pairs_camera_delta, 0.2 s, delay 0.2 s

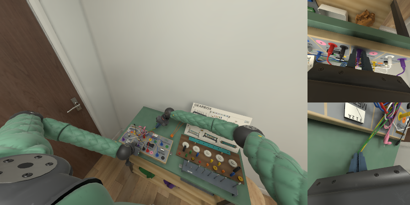R 31 231 979, -50 69 52, -87 -40 -30, 3. L -125 350 807, 25 26 93, -91 -26 32, 16. Camera 827, 0 -78 -63

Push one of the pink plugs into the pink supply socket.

R: position x=+1 y=+0 z=+1 rotation rx=+0.1 ry=+0.1 rz=-0.1 grip=-3 | L: position x=-8 y=-31 z=-37 rotation rx=-4.9 ry=+8.7 rz=+11.3
